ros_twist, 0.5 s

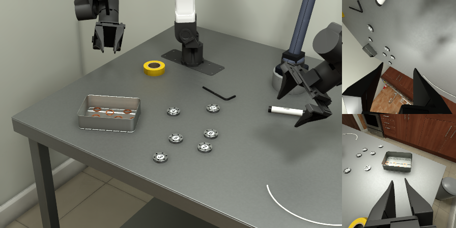R 328 -370 119, 63 58 -52, 73 -67 15, 28. L 256 141 97, 43 -57 -70, 30 82 -48, 75. Camera 1264 657 771, -64 -56 -53, -65 76 0

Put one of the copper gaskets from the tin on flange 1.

right_twist: {linear: {x: 0.046, y: 0.039, z: 0.015}, angular: {x: -0.92, y: -0.45, z: 0.74}}
right_gripper: {position: 0.028}
left_twist: {linear: {x: 0.011, y: 0.041, z: -0.001}, angular: {x: 0.21, y: 0.08, z: 0.18}}
left_gripper: {position: 0.075}
